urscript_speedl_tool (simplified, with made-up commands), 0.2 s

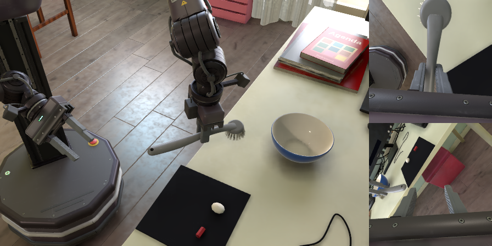R -243 630 571, 76 45 -47, -64 68 -37, 50. L 44 632 614, -2 100 4, 30 5 -95, 17. Camera 1474, 0 70 72, 100 0 0

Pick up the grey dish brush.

right: speedl(in_tool([0.000, -0.033, -0.008, 0.46, -0.02, -1.27]), a=5)
right: rq_move(139)
left: speedl(in_tool([-0.191, 0.073, -0.018, 0.06, 0.02, 0.96]), a=5)
left: rq_move(255)
